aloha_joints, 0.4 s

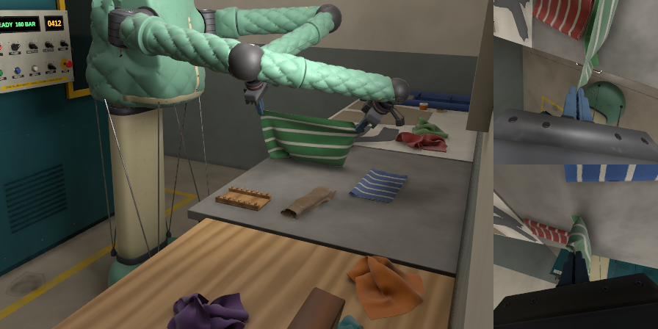R joints 83 10 -97 52 130 -95 29, 876 79 984, -60 32 -73, 6 -90 -44, 2. L joints 97 21 -111 129 93 -100 110, 487 48 1003, -3 49 -87, 5 -87 -50, 2. Torso joints 756. Base. Camera 1350 -1550 1393, -47 82 -32, 86 50 2
[1.688, 0.373, -1.940, 2.244, 1.623, -1.738, 1.919, 0.02, 1.454, 0.167, -1.691, 0.913, 2.262, -1.651, 0.498, 0.02, 0.756, 0.000, 0.000, 0.000]

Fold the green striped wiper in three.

[1.685, 0.364, -1.942, 2.239, 1.619, -1.740, 1.926, 0.00, 1.448, 0.174, -1.686, 0.915, 2.264, -1.646, 0.497, 0.00, 0.756, 0.000, 0.000, 0.000]
